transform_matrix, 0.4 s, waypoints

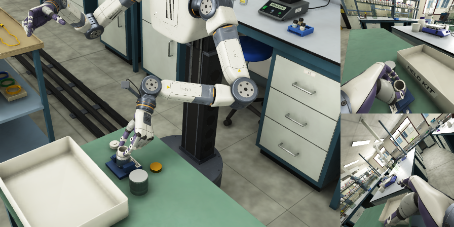R 613 -57 1171, 10 98 -15, 99 -9 7, 96, tips 15 -12 123, 21 106 124, 4 106 125, -13 107 122, -28 104 102. L 584 374 881, 62 -15 -77, -23 -97 0, 18, tips 15 -24 124, 16 -68 125, 6 -45 62, -10 -42 56, -22 -42 51. Camera 1098 1234 1710, -52 -64 -57, -78 62 2
right matrix: -0.060 0.993 0.098 0.613 0.158 -0.087 0.984 -0.057 0.986 0.075 -0.152 1.171; gripper: 0.096; thumb: 0.015 -0.012 0.123; index: 0.021 0.106 0.124; middle: 0.004 0.106 0.125; ring: -0.013 0.107 0.122; little: -0.028 0.104 0.102
left matrix: 0.749 -0.234 0.619 0.584 -0.183 -0.972 -0.146 0.374 0.636 -0.004 -0.771 0.881; gripper: 0.018; thumb: 0.015 -0.024 0.124; index: 0.016 -0.068 0.125; middle: 0.006 -0.045 0.062; ring: -0.010 -0.042 0.056; little: -0.022 -0.042 0.051

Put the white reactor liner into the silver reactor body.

right matrix: -0.060 0.993 0.098 0.613 0.158 -0.087 0.984 -0.057 0.986 0.075 -0.151 1.171
left matrix: 0.754 -0.227 0.616 0.584 -0.173 -0.974 -0.146 0.374 0.634 0.003 -0.774 0.878; gripper: 0.003; thumb: 0.018 -0.042 0.119; index: 0.018 -0.049 0.119; ring: -0.010 -0.041 0.057; little: -0.021 -0.041 0.052
